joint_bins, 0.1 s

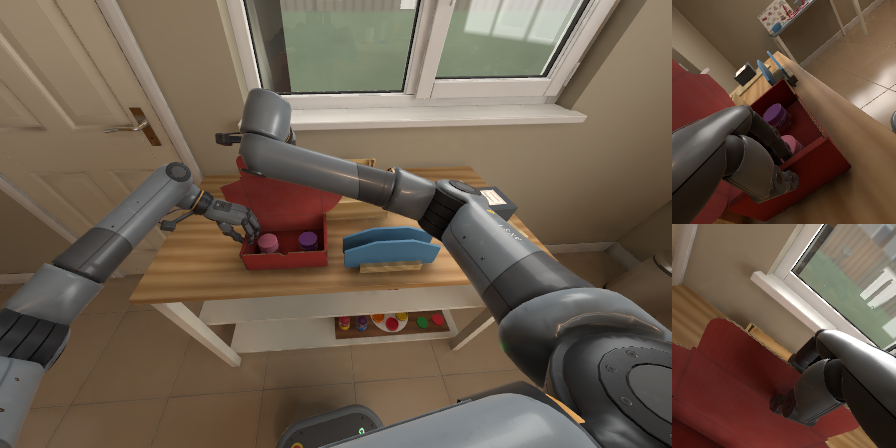R joints 72 30 -55 93 32 -93 74, 671 5 250, 16 -2 -99, 98 -15 16, 3, tips 17 34 124, 24 53 125, 6 53 125, -13 53 122. L joints 50 44 -37 77 104 -82 -68, 606 139 72, -1 -14 -99, 15 98 -14, 9, tips 17 -33 124, 24 -57 125, 6 -59 124, -13 -56 122. Torso joints 608. Base. Camera 129 -18 565, 69 -16 -71, -22 -97 0

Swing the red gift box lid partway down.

125 131 123 135 114 131 134 0 128 128 128 128 128 128 128 128 128 128 128 128 128 128 128 128 128 128 128 0 128 126 127 128 132 127 128 130 128 128 129 127 128 128 128 128
